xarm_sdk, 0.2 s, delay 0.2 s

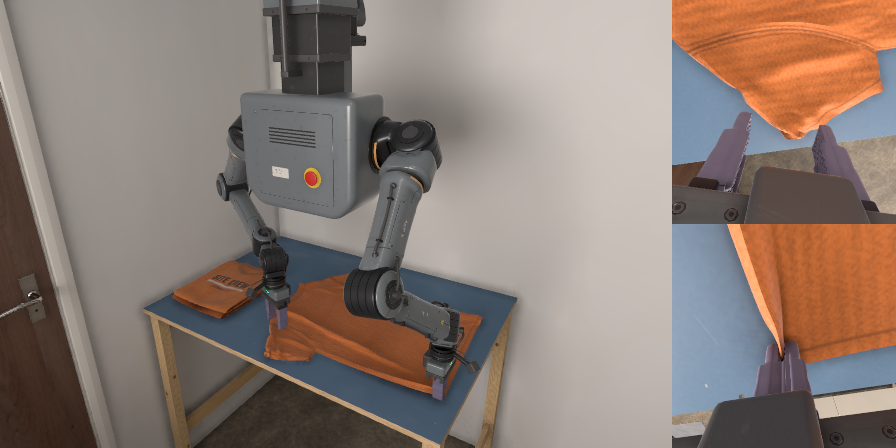R 68 -338 19, 0 -1 -100, 100 0 0, 3. L 10 176 101, 0 0 -100, -34 -94 0, 57. Base. Camera -883 -651 892, 77 52 -37, 55 -83 -1
right.set_servo_cartesian([68.0, -338.0, 18.8, -179.8, 0.3, 90.3])
right.set_gripper_position(31)
left.set_servo_cartesian([9.6, 175.8, 101.4, 180.0, 0.0, -20.1])
left.set_gripper_position(519)
base.move(0.0, 0.0, 0.0)

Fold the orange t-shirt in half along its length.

right.set_servo_cartesian([68.0, -338.1, 19.8, -179.5, -0.1, 90.3])
right.set_gripper_position(0)
left.set_servo_cartesian([-29.7, 166.0, 94.8, 180.1, -0.1, -12.7])
left.set_gripper_position(546)
base.move(0.1, 0.0, 0.0)
